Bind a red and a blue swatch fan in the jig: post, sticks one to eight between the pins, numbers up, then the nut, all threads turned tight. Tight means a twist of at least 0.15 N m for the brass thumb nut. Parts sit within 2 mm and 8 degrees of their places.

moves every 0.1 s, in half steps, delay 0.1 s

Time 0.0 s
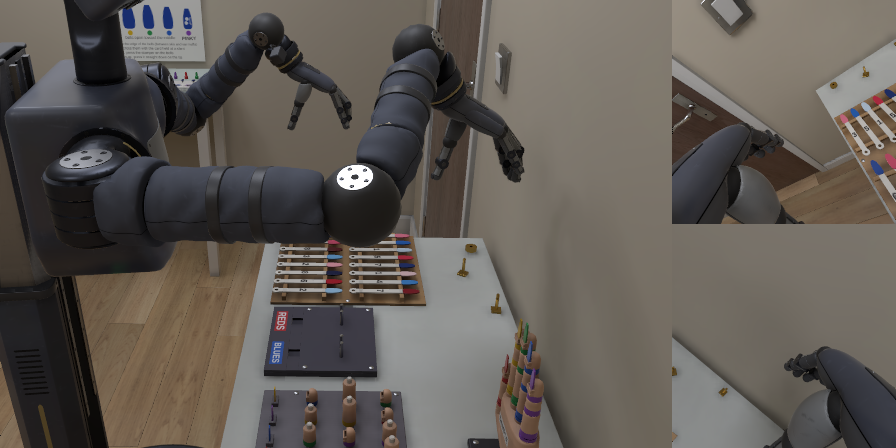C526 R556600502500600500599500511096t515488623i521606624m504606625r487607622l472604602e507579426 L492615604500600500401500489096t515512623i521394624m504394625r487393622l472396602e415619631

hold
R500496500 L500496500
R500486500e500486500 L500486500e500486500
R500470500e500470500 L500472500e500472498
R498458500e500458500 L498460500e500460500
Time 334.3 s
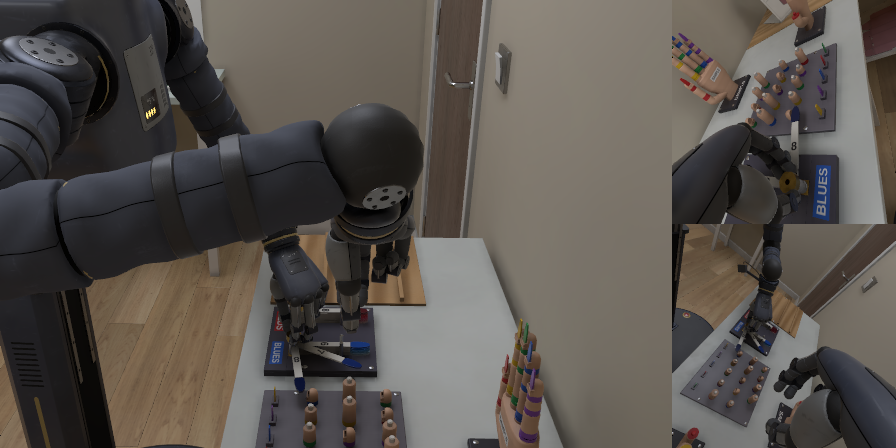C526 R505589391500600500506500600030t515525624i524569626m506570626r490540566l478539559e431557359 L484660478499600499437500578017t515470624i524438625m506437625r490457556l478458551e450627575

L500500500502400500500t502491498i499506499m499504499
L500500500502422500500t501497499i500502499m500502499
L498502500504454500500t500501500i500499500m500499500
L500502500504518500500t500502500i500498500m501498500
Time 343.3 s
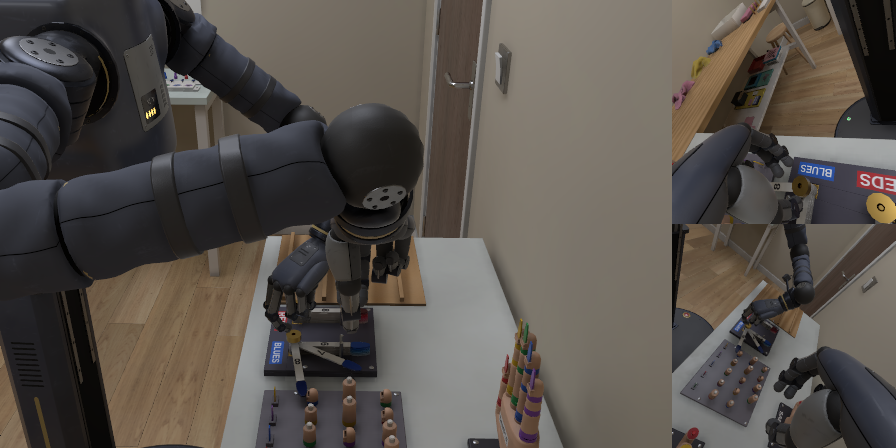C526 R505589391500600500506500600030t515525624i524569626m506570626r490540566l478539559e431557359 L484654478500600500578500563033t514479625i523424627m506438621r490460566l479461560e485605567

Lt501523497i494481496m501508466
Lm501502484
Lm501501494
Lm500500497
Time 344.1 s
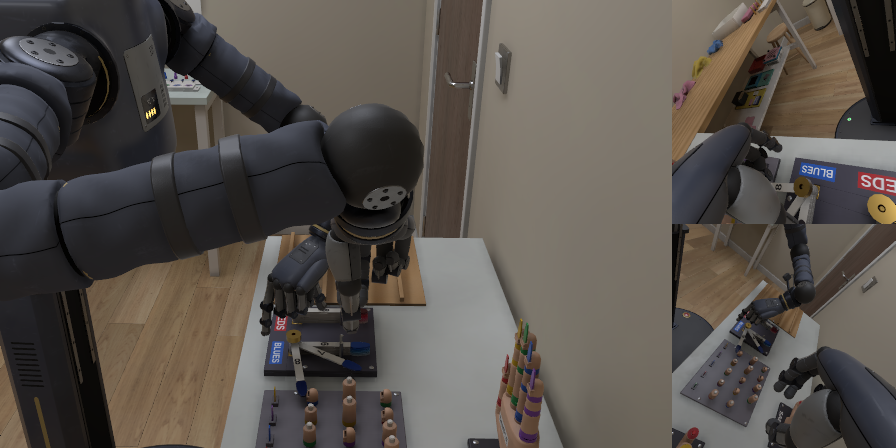C526 R505589390500600500506500600030t515525624i524569626m506570626r490540566l478539559e431557359 L484651478500600500577500564062t515508624i516404625m506457575r490460566l479461560e486604567

L570470462496474504500t500490500i500513500
L587488452494472505500t500488500i500512500
L587506452494472505500t500488500i500512500
L561540467496472502500t500489500i500512500
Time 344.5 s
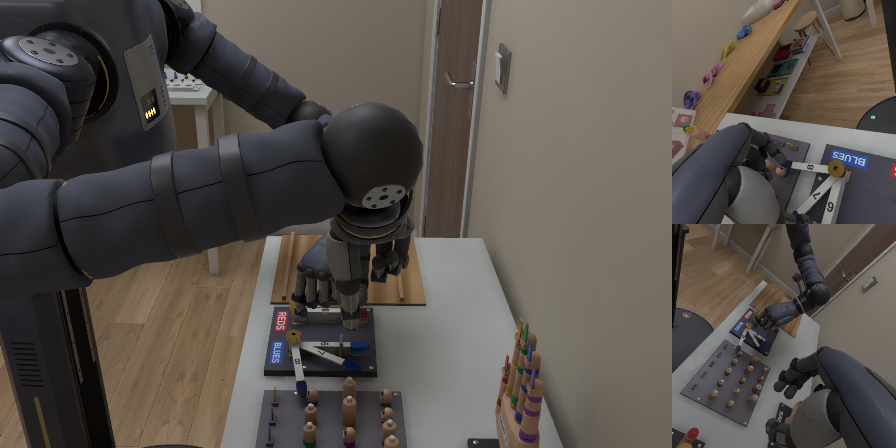C526 R504589391500600500506500600030t515525624i524569626m506570626r490540566l478539559e431557359 L498644471497600497565504576039t515493625i516421625m506457575r490460566l479461560e489602562

L533568484496476500500t500490500i500511500
L512568497496482500500t500491500i500505500
L502550500496490500500t500490500i500503500
L500526500t500499499i500503499
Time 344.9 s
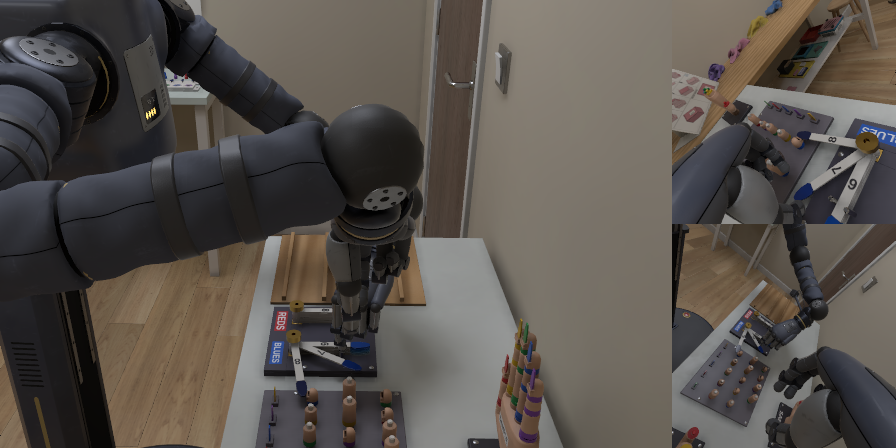C526 R505589390500600500506500600030t515525624i524569626m506570626r490540566l478539559e431557359 L507656466495600494550508586020t515480625i516433625m506457575r490460566l479461560e487605557

Lt500496499i500509498m500500498r500500498l500500499
Lt499499500i499500500m500500499r500499500l500501500
Lt500494499i500502499r500500499l500500499
L498500502t500499500i500496501m500500501r500500501l500500501
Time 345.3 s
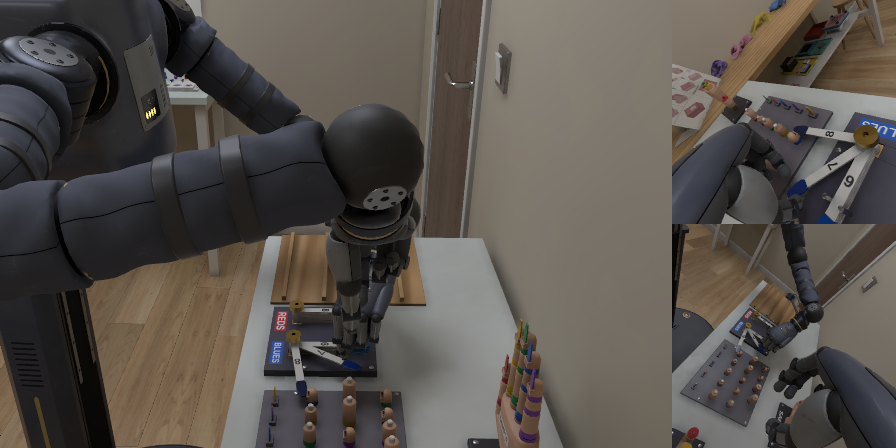C526 R505589390500600500506500600030t515525624i524569626m506570626r490540566l478539559e431557359 L507659466496600493549509587012t515475624i516439624m506457573r490460565l479461559e485607557

Lt500498500i500501500
L500506500500498500500i499497501
L500516500t500498500i500501500l500500499
L500524500500498500500t500499500i500498500l501500500
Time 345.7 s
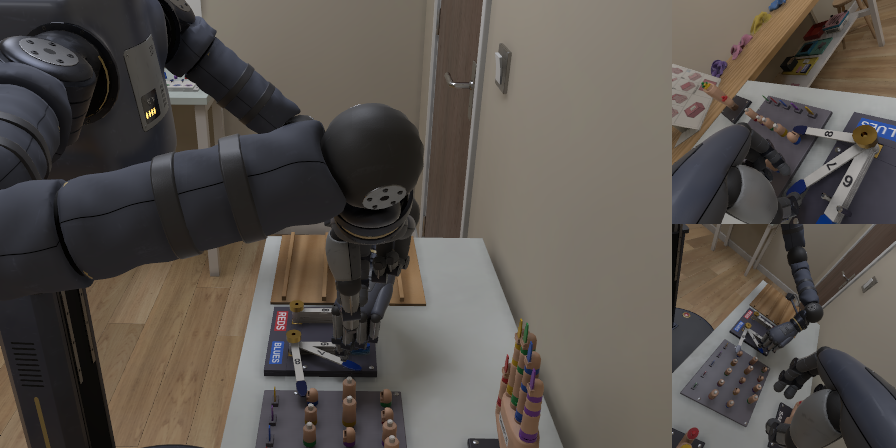C526 R505589391500600500506500600030t515525624i524569626m506570626r490540566l478539559e431557359 L507660466496600493548508587011t515473624i516437625m506457574r490460566l478461560e485607557

L498522500i500499500
L498518500e500500498
L500514500
L502508500
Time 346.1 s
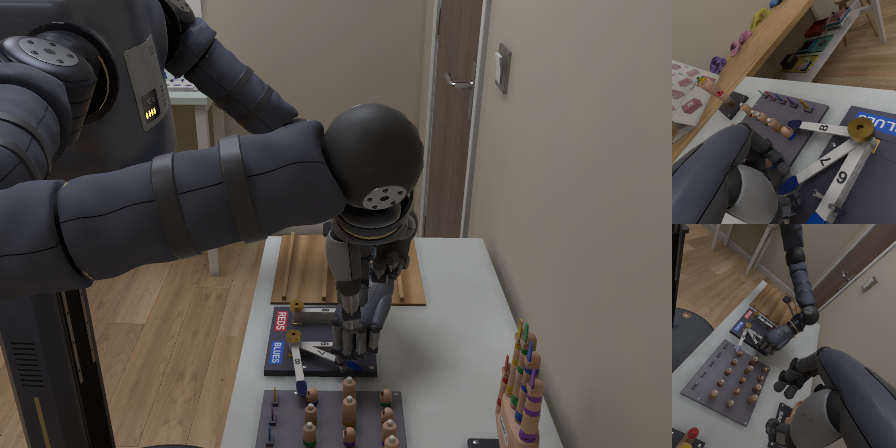C526 R505589391500600500506500600030t515525624i524569626m506570626r490540566l478539559e431557359 L506664466496600493548508588010t515472624i516435625m506457574r490460566l479461560e484608557

L500504500
hold
Lt500497500i500503500
L500500502t500496500
Li500504500
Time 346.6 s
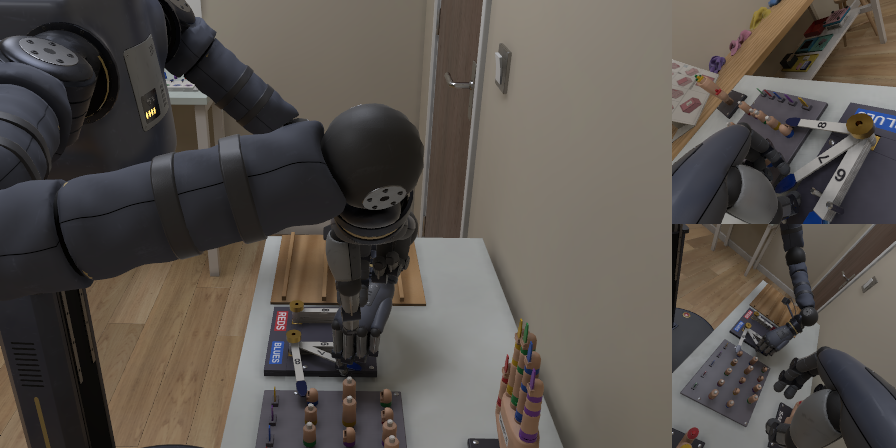C526 R505589391500600500506500600030t515525624i524569626m506570626r490540566l478539559e431557359 L507665466496600493548508588010t515471624i516436625m506457574r490460566l479461560e484608556

Lt500497500i500504500
Lt500497500i500504500
Lt499500500i500501500
Lt500498499i500502499m500500498r500500498l500500498
L500494500t500496499i500504499m500500497r500500497
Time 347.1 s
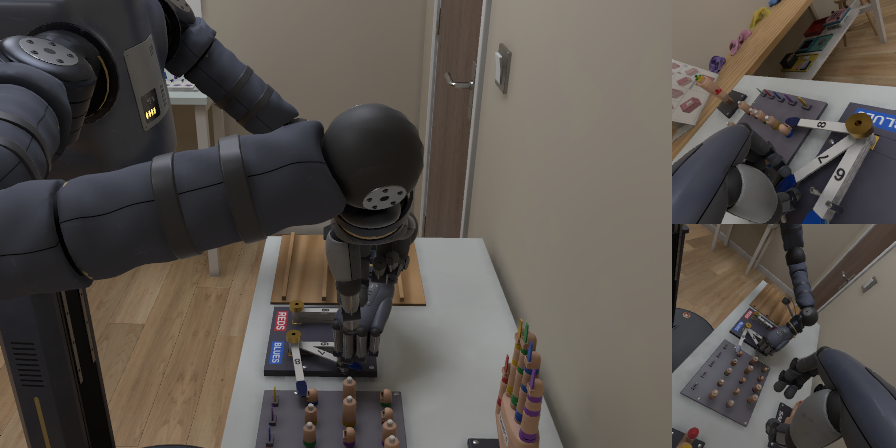C526 R505589390500600500506500600030t515525624i524569626m506570626r490540566l478539559e431557359 L507666466496600493548508588005t515468624i516439626m506457574r490460566l479461560e484608556

L500488500l500500497
L500486500m500500497r500499498
L498488500r500499498l500499498
L498486500
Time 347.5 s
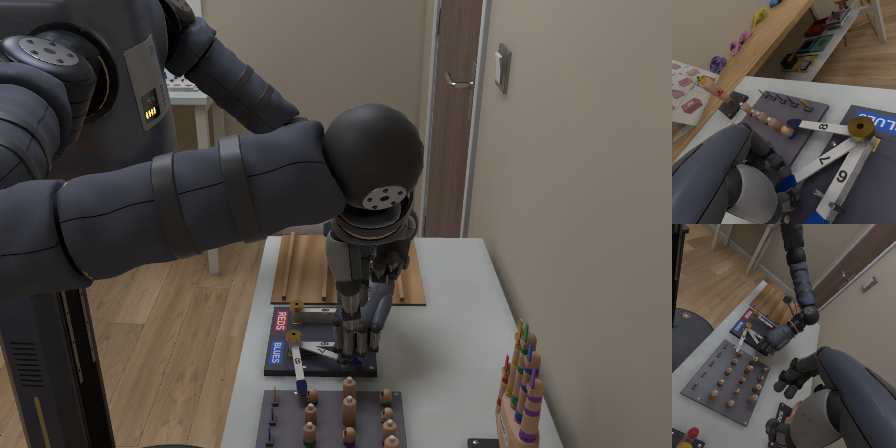C526 R505589390500600500506500600030t515525624i524569626m506570626r490540566l478539559e431557359 L507664466496600493548508588004t515468624i516440626m506456571r490460563l479461557e484608557

L498486502
L496486502
L496488502
L498492502
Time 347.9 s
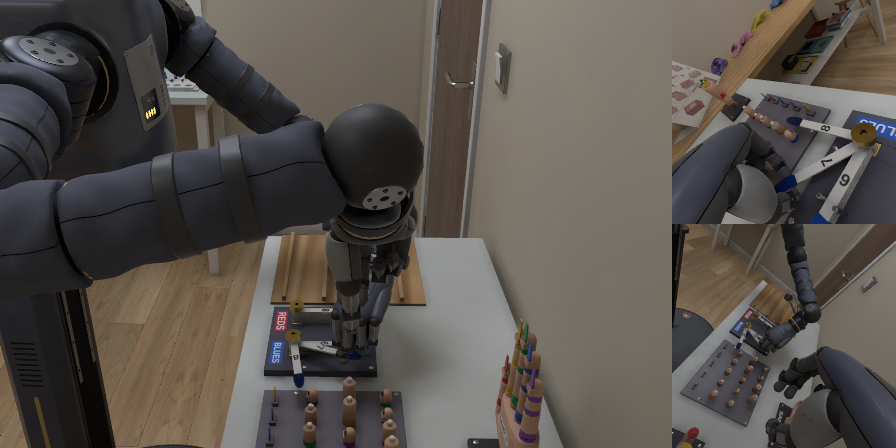C526 R505589390500600500506500600030t515525624i524569626m506570626r490540566l478539559e431557359 L506661466496600493548508588005t515468624i516440626m506456570r490459562l479460556e485607558

hold
hold
hold
L503500508500490500500
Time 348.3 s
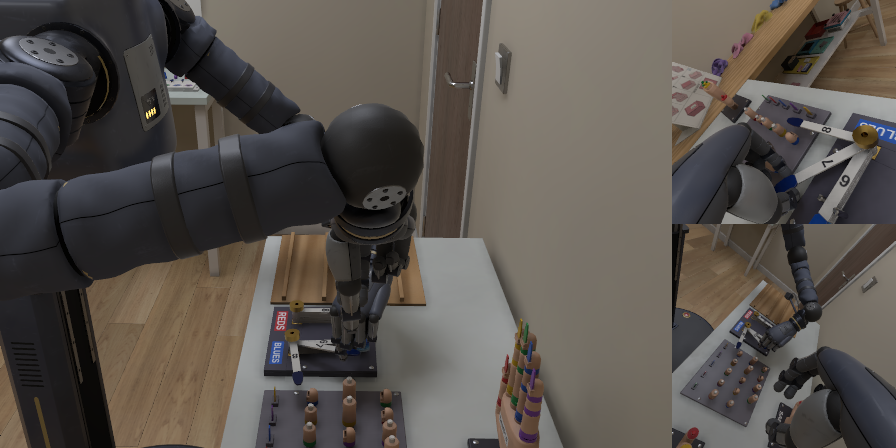C526 R505589390500600500506500600030t515525624i524569626m506570626r490540566l478539559e431557359 L506660467496600493548508588005t515468624i516440626m506456570r490459562l479460556e485607558

L508498517500478500500
L511498527500468500500
L509500531500464500500
L507500531500462500500
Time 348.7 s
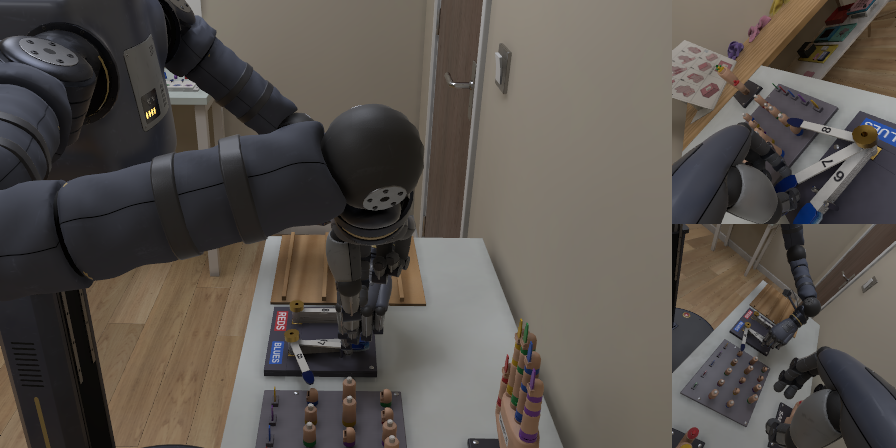C526 R505589390500600500506500600030t515525624i524569626m506570626r490540566l478539559e431557359 L508660471497600492531508595005t515468624i516440626m506456570r490459562l479460556e483608564

L505500532500462500500
L503500528500468500500
L500500522500474500500
L502504514500486500500
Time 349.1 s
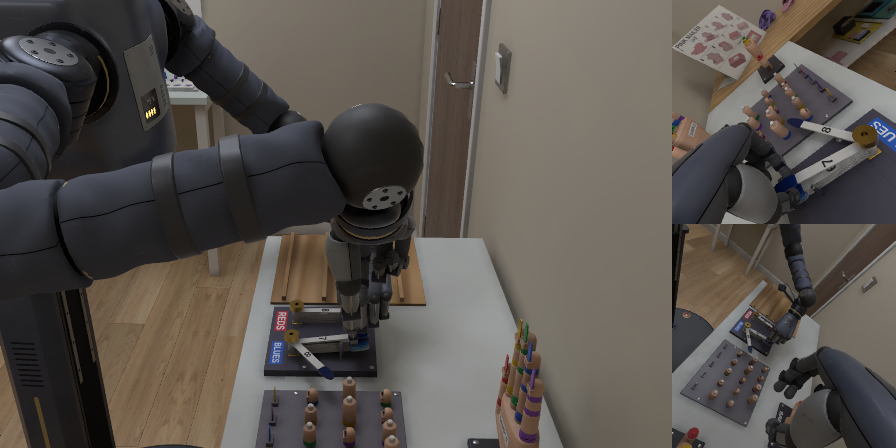C526 R505589391500600500506500600030t515525624i524569626m506570626r490540566l478539559e431557359 L509660477499600492505508600005t515468624i516440626m506456570r490459562l479460556e478610574

L502508504500496500500
L504512500
L504516500
L502516500
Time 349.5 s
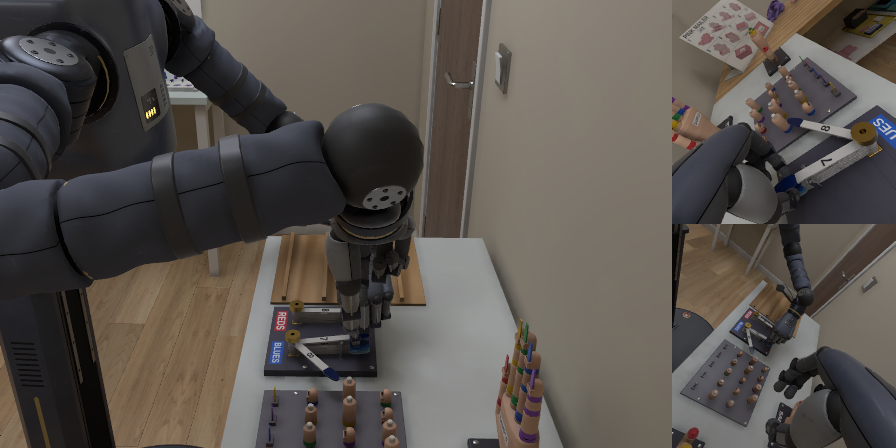C526 R505589390500600500506500600030t515525624i524569626m506570626r490540566l478539559e431557359 L509662478500600492501508600004t515468624i516440626m506456570r490459562l479460556e476611576

L500514500
L500508502
hold
hold
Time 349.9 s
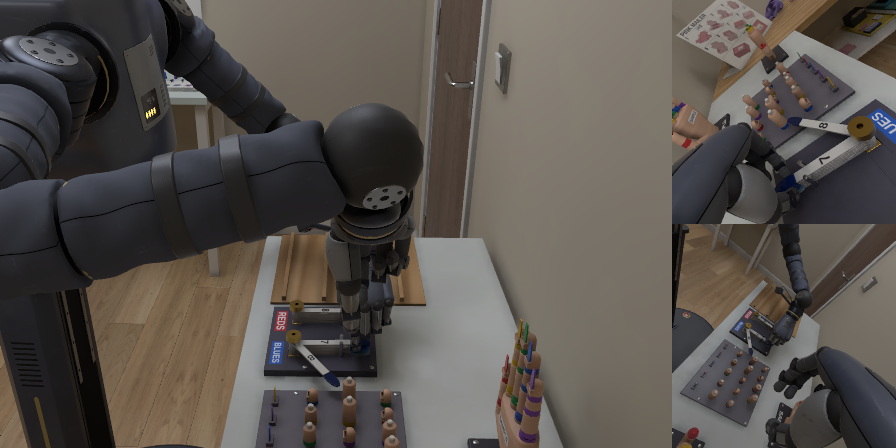C526 R505589391500600500506500600030t515525624i524569626m506570626r490540566l478539559e431557359 L510664478500600492501508600004t515468624i515440626m506456570r490459562l479460556e476612576

Lt500498500i500502500
Lt500501500i500501500
Lt500502500i500499500
Lt500503500i500497500
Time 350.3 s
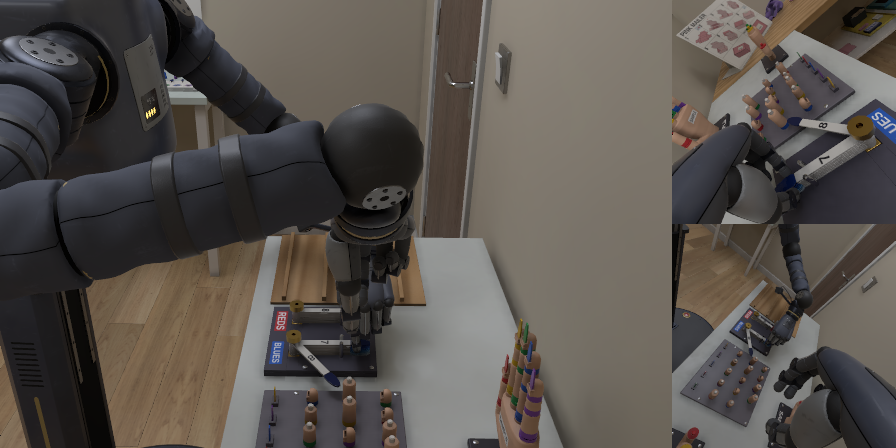C526 R505589391500600500506500600030t515525624i524569626m506570626r490540566l478539559e431557359 L510664478500600492501508600005t515468624i515439626m506456570r490459562l479460556e476612576

Lt500504500i500496500
Lt500502500
Lm500500502r500500502l500500501
Li499499499l500500502
Lm500500502
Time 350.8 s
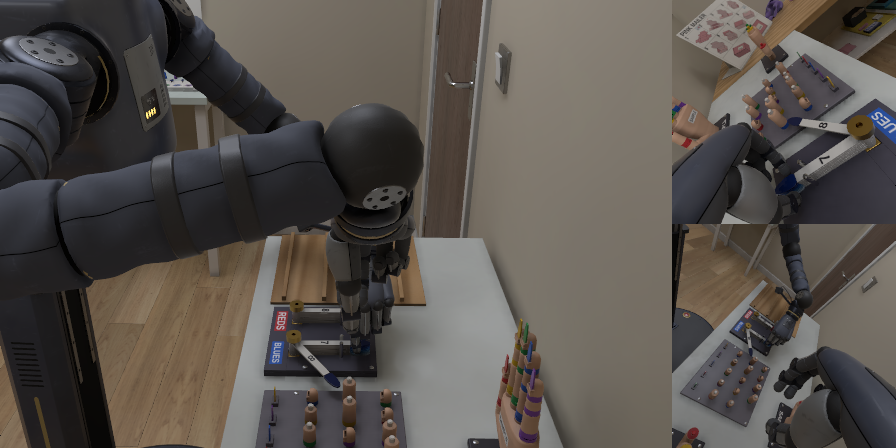C526 R505589391500600500506500600030t515525624i524569626m506570626r490540566l478539559e431557359 L510664478500600492501508600010t515472624i515435626m506456571r490459563l479460556e476612576

Lm500500502r500500502l500500502
L500496500i500499500m500500502
L500486500m500500502
L495476494500508498500r500501501l500501501
L490472485499522494500
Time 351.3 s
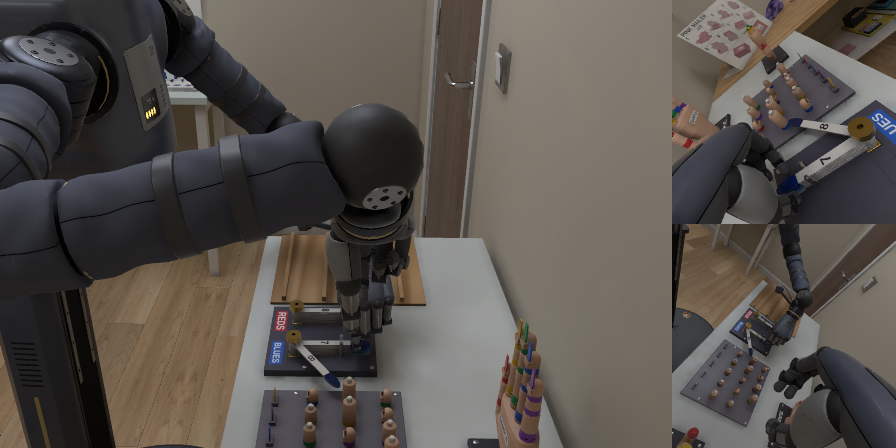C526 R505589391500600500506500600030t515525624i524569626m506570626r490540566l478539559e431557359 L510663478500600492501508600011t515471624i515435625m506456574r490459565l478460559e476611576

L485478473499536492500
L480488464499548490500
L478498460497554488500l501500500
L478500460495556489500
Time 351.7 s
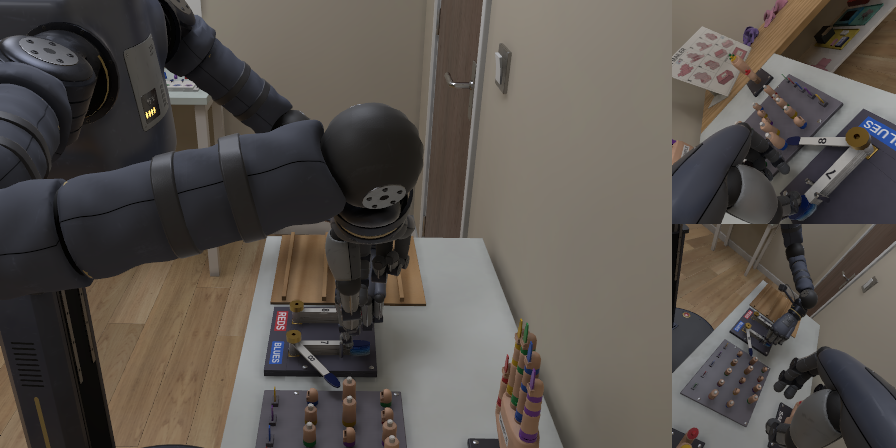C526 R505589391500600500506500600030t515525624i524569626m506570626r490540566l478539559e431557359 L507658473503599491527508596011t515472624i515435625m506456574r490460566l478461559e481609571

L478502460493556489500
L478502460493556491500
L478500464493552491500
L480500466493542493500
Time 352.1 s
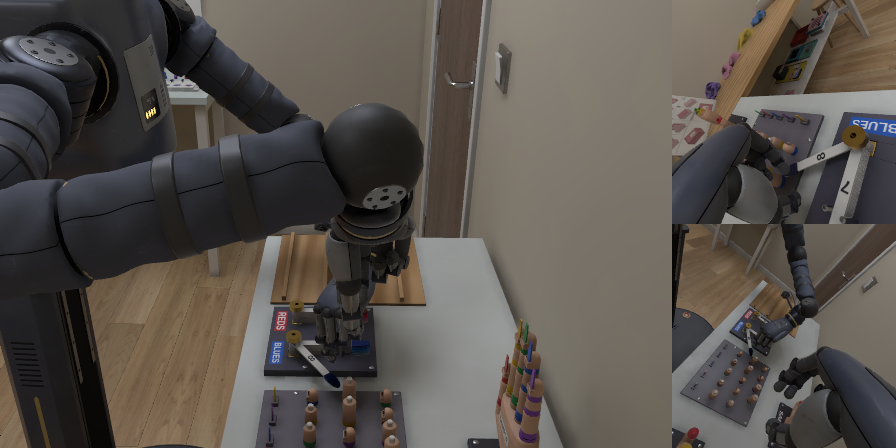C526 R505589391500600500506500600030t515525624i524569626m506570626r490540566l478539559e431557359 L502659464506598484565508576011t515471624i515435625m506456574r490460566l479461559e485607559

L487500475494526497500
hold
L498500500500502500500
hold
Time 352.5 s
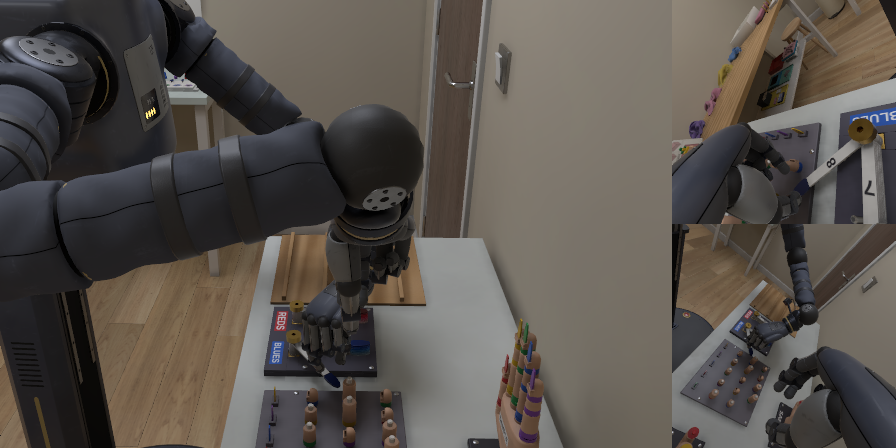C526 R505589390500600500506500600030t515525624i524569626m506570626r490540566l478539559e431557359 L499659458505597478580509560011t515471624i515434625m506456574r490460566l479461559e486606551

hold
L500512500
L500524502
L500524502
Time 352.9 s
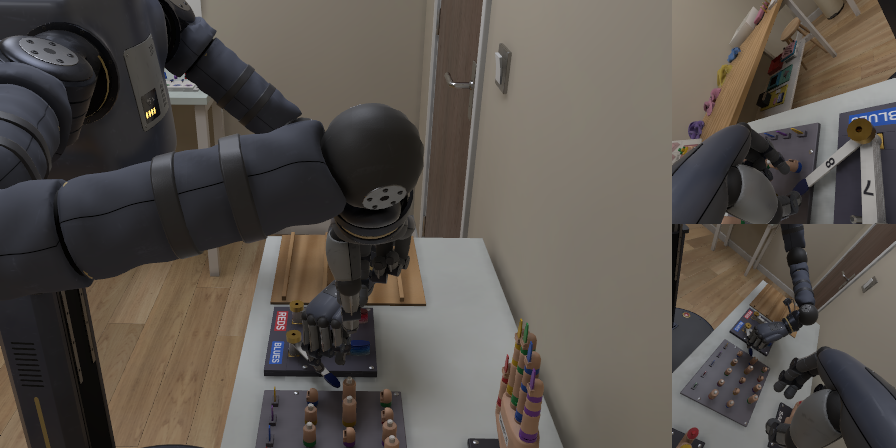C526 R505589390500600500506500600030t515525624i524569626m506570626r490540566l478539559e431557359 L499660458506598479580509559011t515471624i515434625m506456574r490460566l479461559e486606551

L500520502
L500516500
L500512500
L500506500
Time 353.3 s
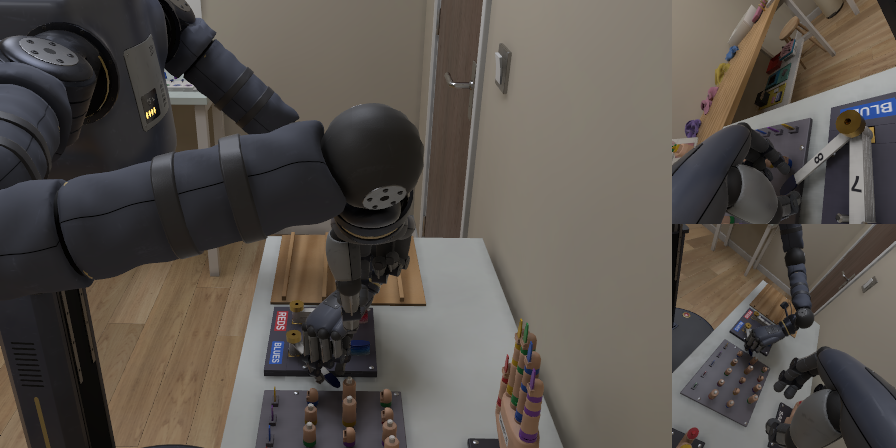C526 R505589391500600500506500600030t515525624i524569626m506570626r490540566l478539559e431557359 L499664458505598479580509559011t515471624i515434625m506456574r490460566l479461559e484608550

hold
hold
Lt500496500i500503500
Lt500495500i500504500
Li500504500
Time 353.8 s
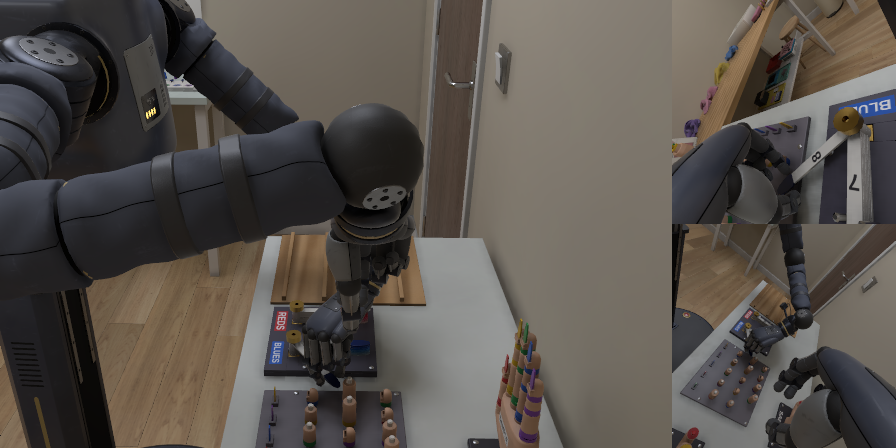C526 R505589391500600500506500600030t515525624i524569626m506570626r490540566l478539559e431557359 L499665458505598479580509559008t515470624i515436625m506456574r490460566l479461559e484608550

Lt500496500i500504500
Lt500496500i500505500
Lt500498499i500503499
Lt501497499m500500498r500499498l500500498
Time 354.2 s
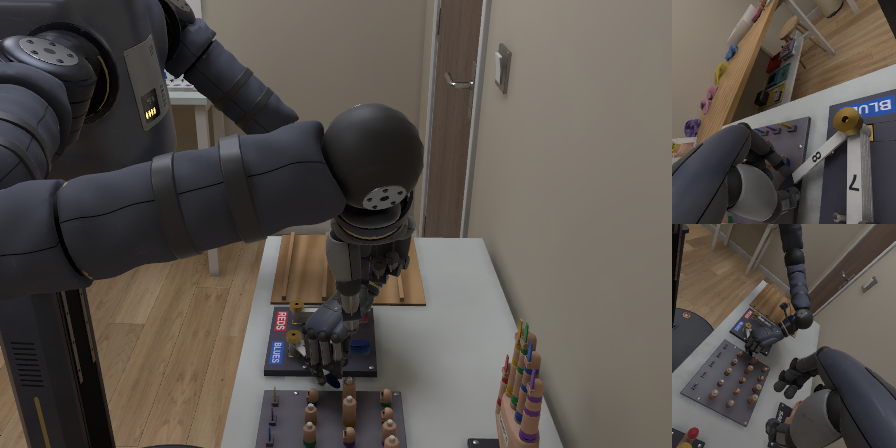C526 R505589391500600500506500600030t515525624i524569626m506570626r490540566l478539559e431557359 L499665458505598479580509559004t515467625i515439626m506456574r490460566l479461559e484608550

L500496500m500500497r500500497
L500490500t501495499i501504499l500500498
L500488500t500495499m500500497r500500498l500500498e509492505
L500488502
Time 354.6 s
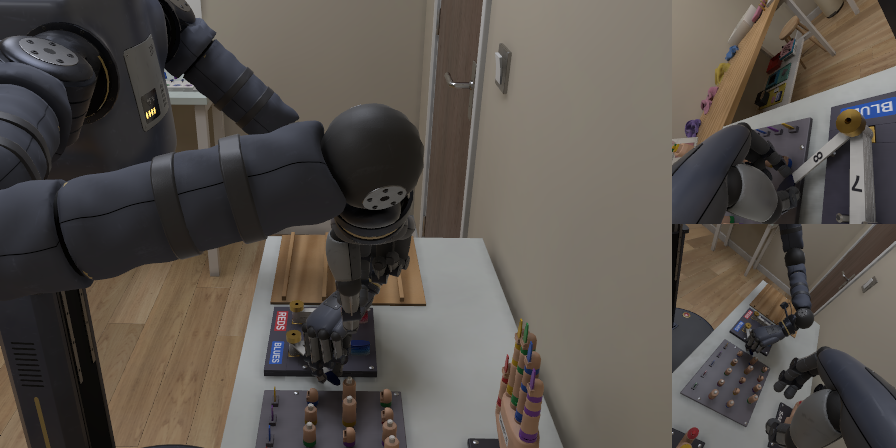C526 R505589390500600500506500600030t515525624i524569626m506570626r490540566l478539559e431557359 L499664458505598479580509559004t515466624i516439625m506456572r490460563l479461557e484608550

L500488502
L500486500
L498486500
L498488502
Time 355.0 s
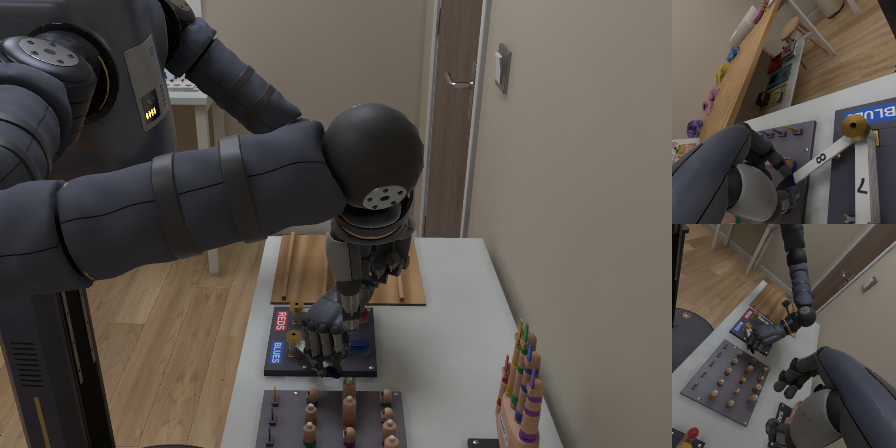C526 R505589391500600500506500600030t515525624i524569626m506570626r490540566l478539559e431557359 L499661458505598479580509559004t515466624i516439625m506456570r490460562l479461556e486607551

hold
hold
hold
L507498505500488500500
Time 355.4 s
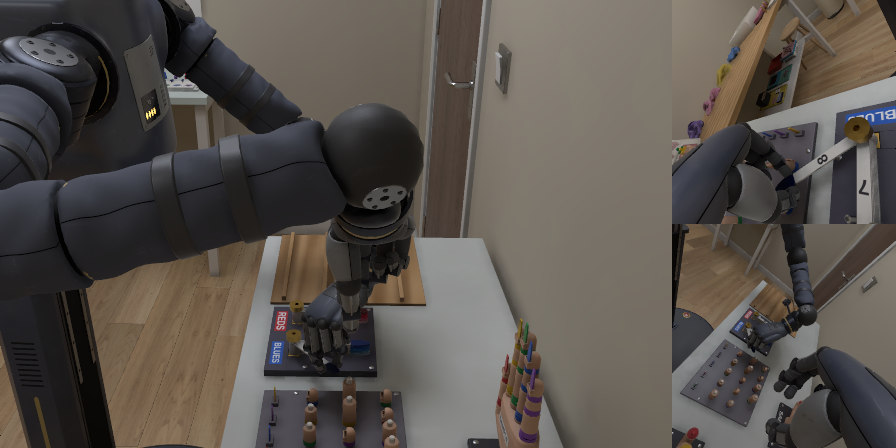C526 R505589391500600500506500600030t515525624i524569626m506570626r490540566l478539559e431557359 L499660459505598479580509560004t515466624i516439625m506456570r491460562l479461556e486606552

L514498515500476500500
L518498522500466500500
L521498526500460500500
L523500530498454498500
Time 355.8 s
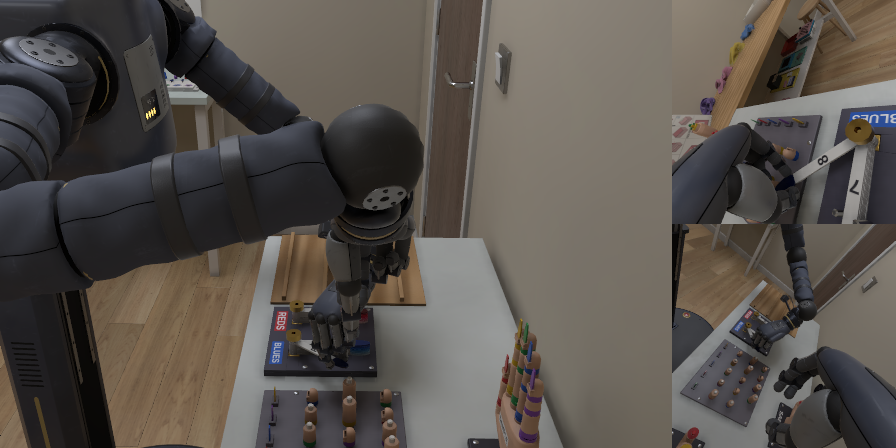C526 R505589390500600500506500600030t515525624i524569626m506570626r490540566l478539559e431557359 L502660462510598480566508574004t515466624i516439625m506456570r490460562l479461556e485607557

L522500534500452498500
L518500536500450500500
L514500537500450500500
L510500537500454500500
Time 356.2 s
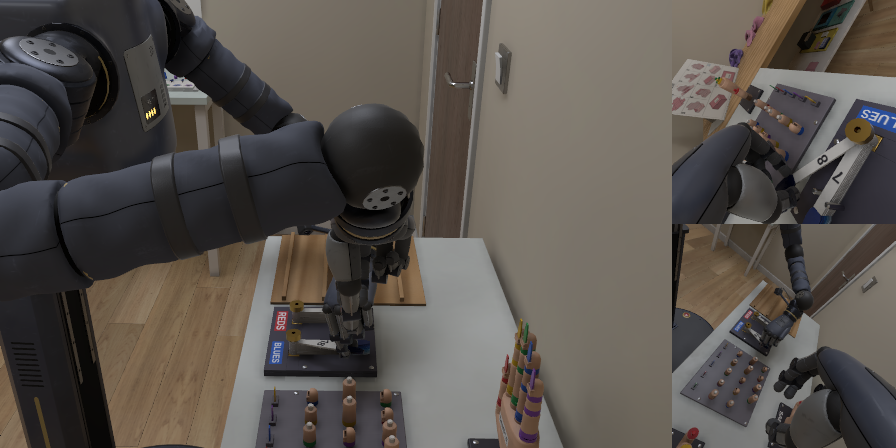C526 R505589390500600500506500600030t515525624i524569626m506570626r490540566l478539559e431557359 L507660470517597485535508593004t515466624i516439625m506456570r490460562l479461556e480610570

L506498534500458500500
L503500530500464500500
L503500524500472500500
L501504512500484500500
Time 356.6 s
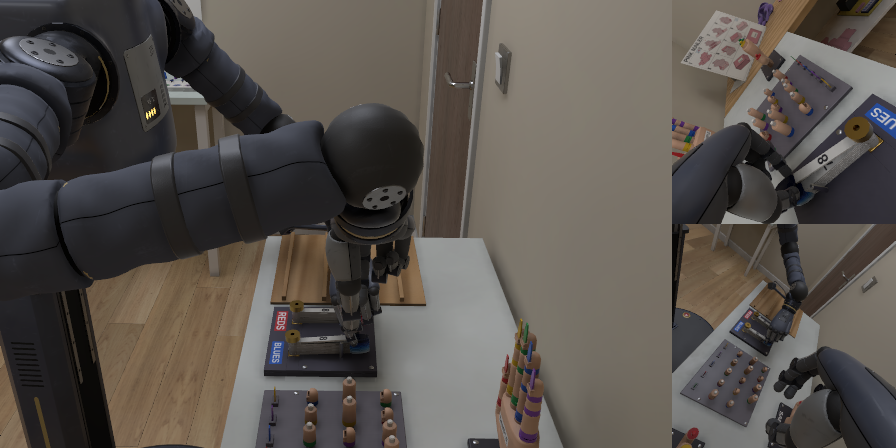C526 R504589391500600500506500600030t515525624i524569626m506570626r490540566l478539559e431557359 L508660477520597490505509599004t515466624i516439625m506456570r491460562l479461556e473613578

L502508504
L502512500
L500514500
L500512500
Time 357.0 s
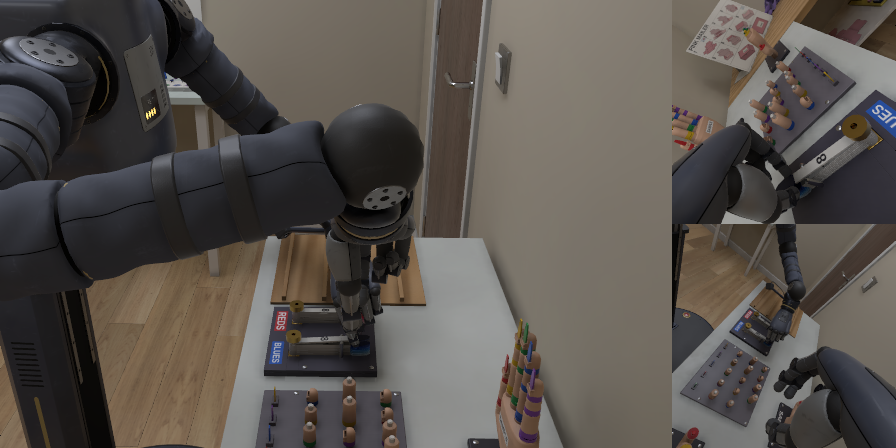C526 R505589390500600500506500600030t515525624i524569626m506570626r490540566l478539559e431557359 L509662478521597491501509600004t515466624i516439625m506456570r490460562l479461556e471614579

L500510500
L500506500
hold
hold
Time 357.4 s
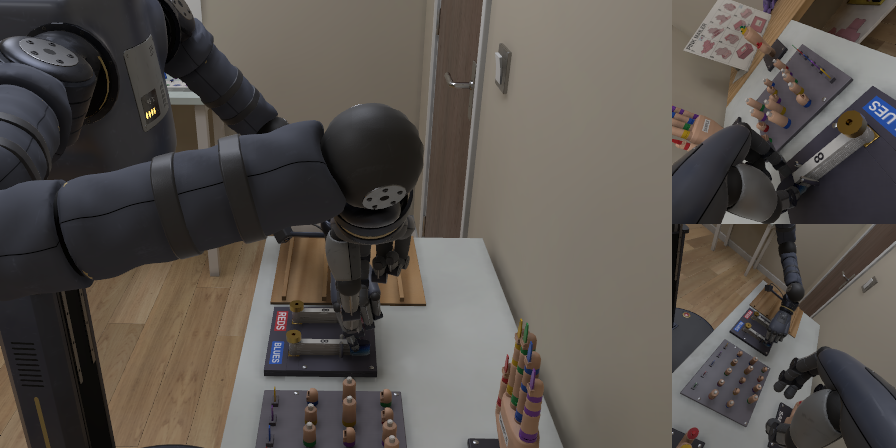C526 R505589391500600500506500600030t515525624i524569626m506570626r490540566l478539559e431557359 L509663478521597491501509600004t515467625i516438626m506456570r490460562l479461556e470615579

Lt501498500i500502500
Lt501500500i500500501
Lt500502500i500498500
Lt500503500i500497500
Lt500504500i500496499
Lt500504500i500497500m500500501
Lm500500502r500500502l500500502
Li499500500
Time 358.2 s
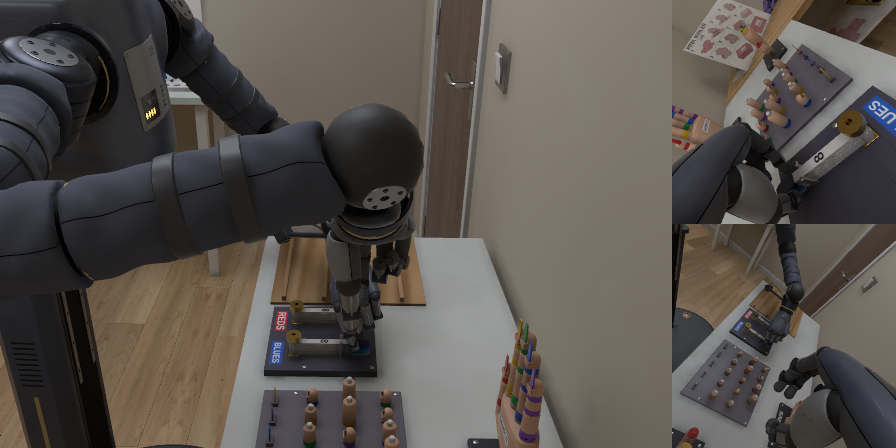C526 R505589391500600500506500600030t515525624i524569626m506570626r490540566l478539559e431557359 L509663478521597491501509600010t515471625i516435625m506456570r490460562l479461556e470615579

L500494500m500500502
L500484500m500500502r500500502l500500502
L500472502m500500502
L500466502m500500502
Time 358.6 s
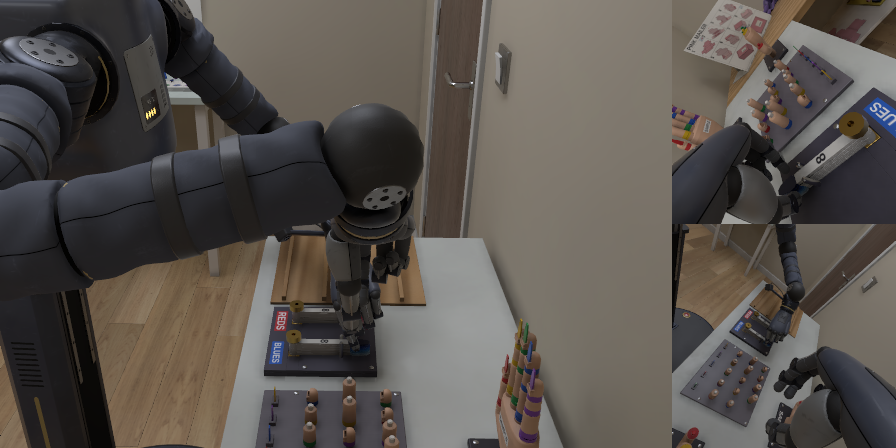C526 R505589391500600500506500600030t515525624i524569626m506570626r490540566l478539559e431557359 L509662478521597491501509600011t515472625i515434626m507456572r491460564l478461558e471614579

L500468500
L500472500
L500480500
L500490500
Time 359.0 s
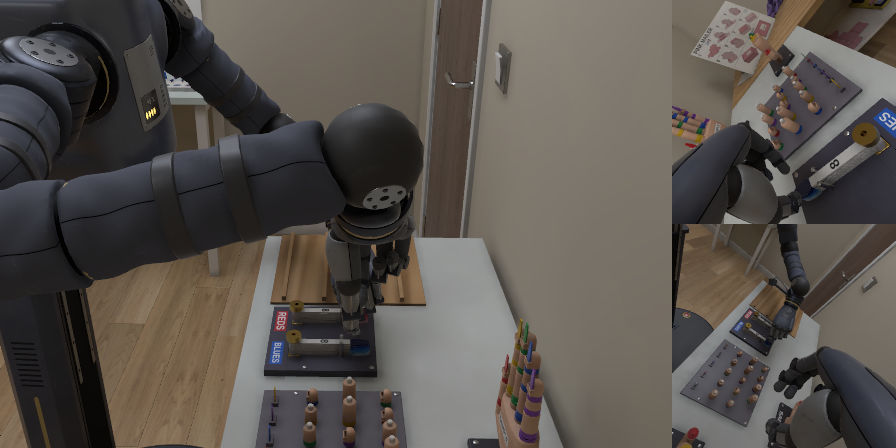C526 R505589391500600500506500600030t515525624i524569626m506570626r490540566l478539559e431557359 L509655478521597491501509600011t515472625i515434626m507457574r491460566l478461559e472613580

hold
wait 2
Lt500504501i500494501m499500504
Lt500516502i501482502m499496521
Lt500530501i504470501m498475542
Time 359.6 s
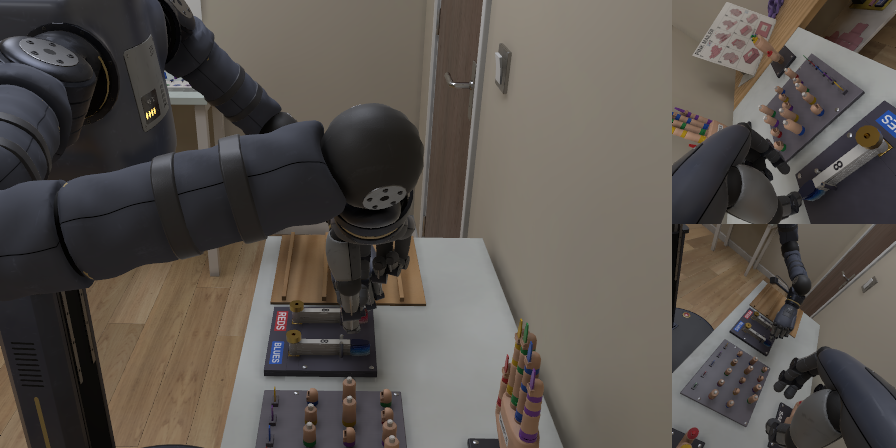C526 R505589391500600500506500600030t515525624i524569626m506570626r490540566l478539559e431557359 L509654478521597491501509600013t515473625i515433626m506457575r491460566l478461559e473612580

Lt500534498i507468498m499451545
Lt500525496i506478496m499449528
Li505489497m502461509
Lm502479500
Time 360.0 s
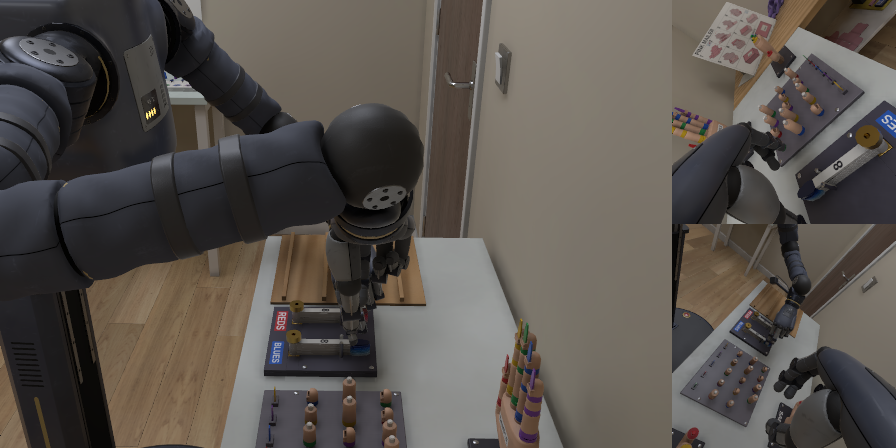C526 R505589391500600500506500600030t515525624i524569626m506570626r490540566l478539559e431557359 L509654478521597491501509600086t515507625i521398625m504414625r491460566l478461559e473612580

hold
hold
Lm500499500
hold
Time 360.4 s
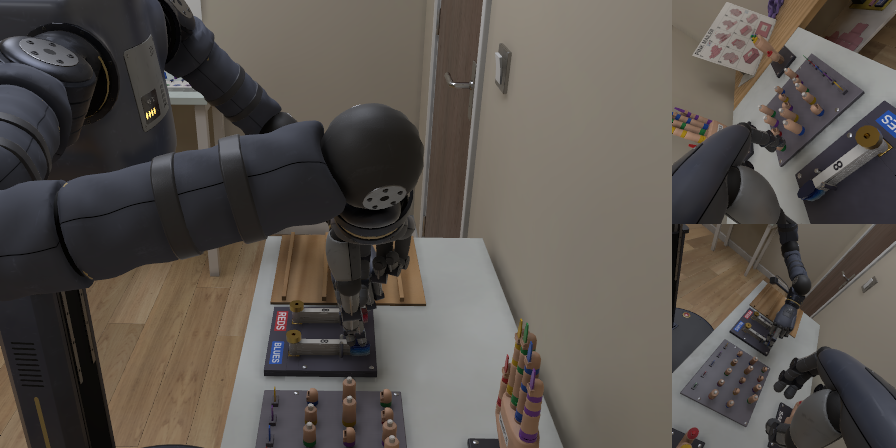C526 R505589391500600500506500600030t515525624i524569626m506570626r490540566l478539559e431557359 L509654478521597491501509600096t515512623i523396625m506393625r491460566l478461559e473612580

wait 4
L486496500500486502500t500489501i500506500m500506500
L476492499502470504500t500483501i500512500m500512500
L472492497502454504500t500484501i500512500m500512500
L474494499501444506500t500487500i500512500m500512500
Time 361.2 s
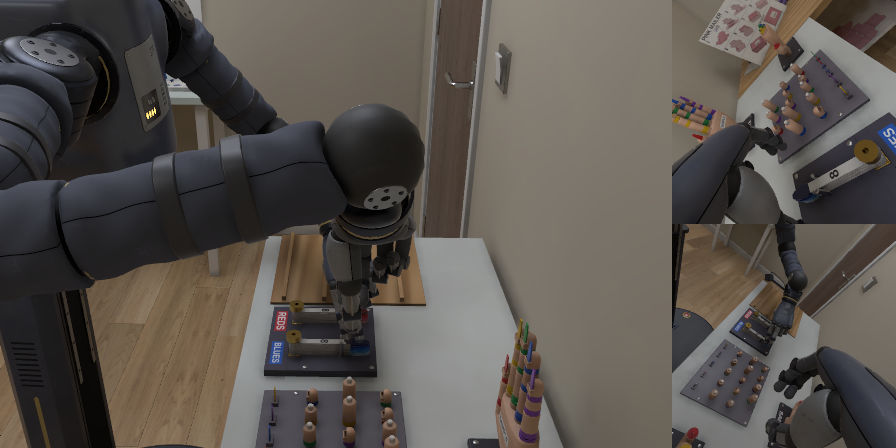C526 R505589391500600500506500600030t515525624i524569626m506570626r490540566l478539559e431557359 L506653478520598496485507599080t515499624i523405625m506402625r491460566l478461559e470615579

L476498499499440506500t500486500i500513500m500512500
L476500499501440506500t500486500i500513500m500512500
L476498499501440506500t500487500i500512500m500512500
L476498499499440506500t500491500i500512500m500512500
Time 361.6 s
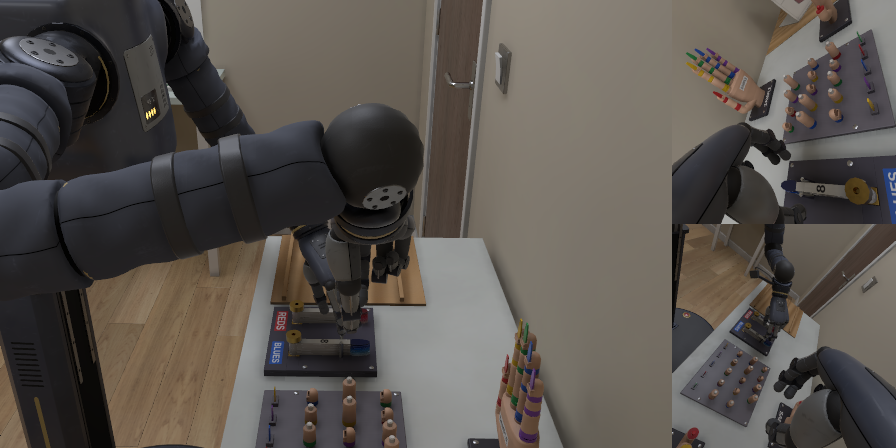C526 R505589391500600500506500600030t515525624i524569626m506570626r490540566l478539559e431557359 L500652478515599503443506582049t515483624i523420625m506416625r491460566l478461559e457625572

L476500499497442506500t500499500i500505500m500512500
L476502499497442506500t500499500i500505500m500505500
L476502499497440506500t500498500m500505500e450518443
L476502499497440506500m500500499r500500499l501500499
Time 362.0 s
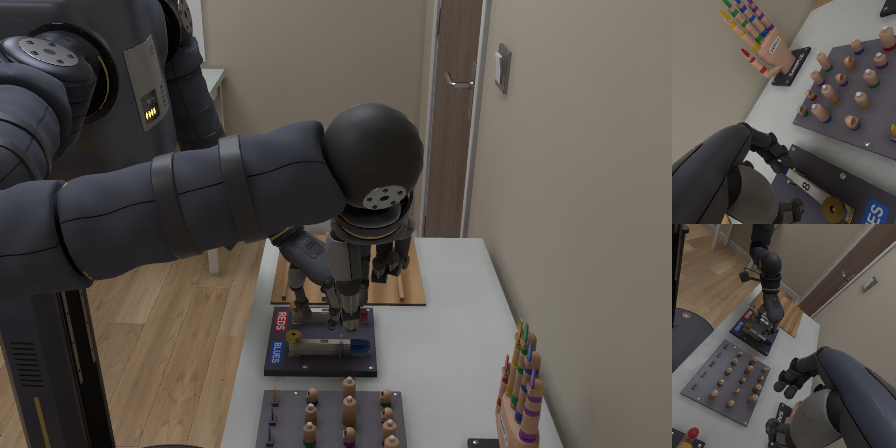C526 R505589391500600500506500600030t515525624i524569626m506570626r490540566l478539559e431557359 L494652478507600505413504548034t515478624i523429625m506428625r491460566l478461559e444631561

L474502499496442504500t500498500m500502500r499500500l501500500
L474502501496442502500t500498500i500502500m500502500
L476504501494440503500t500498500r500500499l500500499e471500453
L476506501494442503500t500499500i500499500m500501500r500500501l500500501e503496470
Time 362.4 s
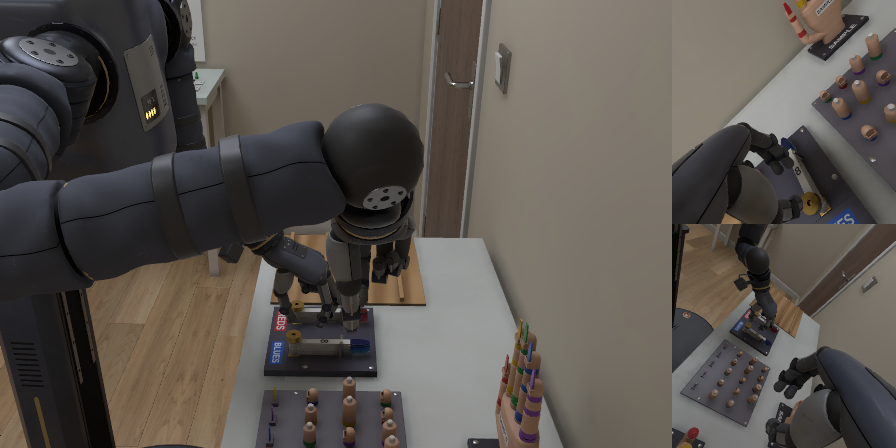C526 R504589390500600500506500600030t515525624i524569626m506570626r490540566l478539559e431557359 L489653478502600503400502505029t515476624i523432625m506431625r490460565l479461559e433634548

L478510500496454502500t500501500i500499500e514496484
L482514500496470500500t500501500r500500501l500500501e511498491
L490510501498484500500e506500497
hold
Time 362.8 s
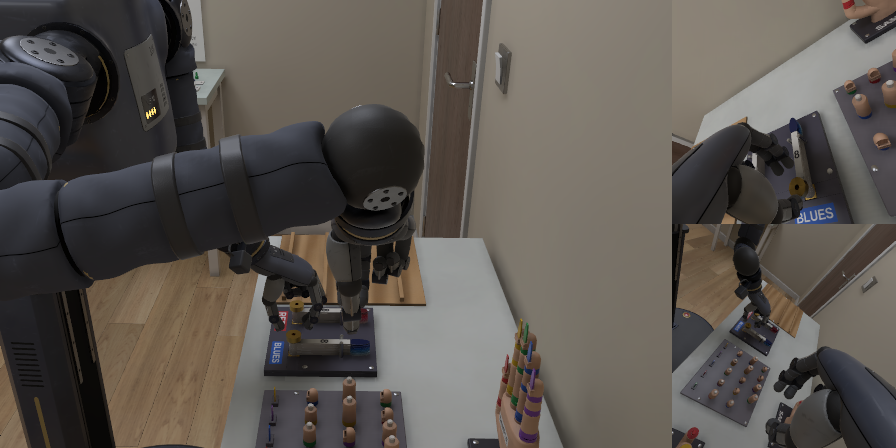C526 R505589390500600500506500600030t515525624i524569626m506570626r490540566l478539559e431557359 L484655478500600500403500474029t515476624i523431625m506431625r490460566l479461560e434633544

hold
L500500500
L500502500500502500500
L500510500500510500500
L500520502500520502500
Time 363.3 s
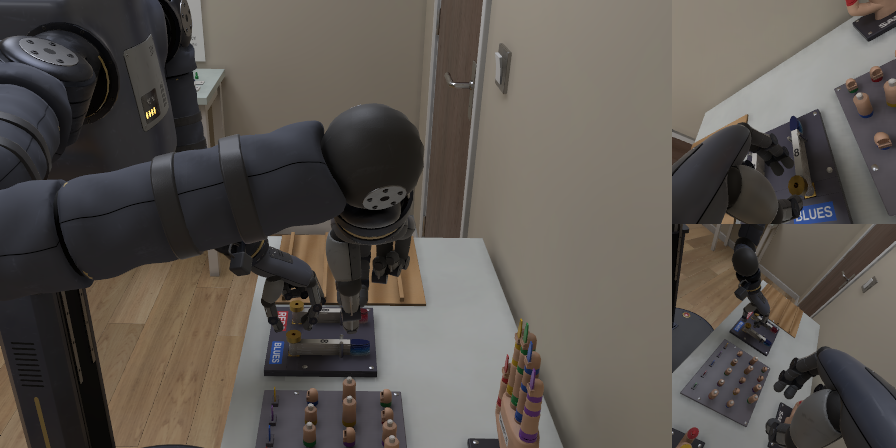C526 R505589390500600500506500600030t515525624i524569626m506570626r490540566l478539559e431557359 L484656478500600500403500474029t515476624i523431625m506431625r490460566l479461560e434633544

L500520502500522502500
L500518502498518500500
L500512500498512498500
L500508500500508500500
